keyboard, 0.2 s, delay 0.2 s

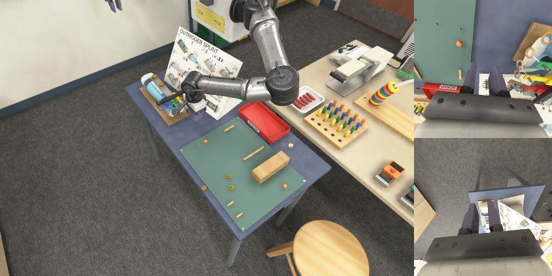R -446 585 1227, 0 100 0, 77 0 64, 20. L -53 798 723, 2 100 2, -58 0 81, 27. Base. Camera 927, 0 80 60, 100 1 0

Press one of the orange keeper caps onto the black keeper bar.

L> d14 f25 s20
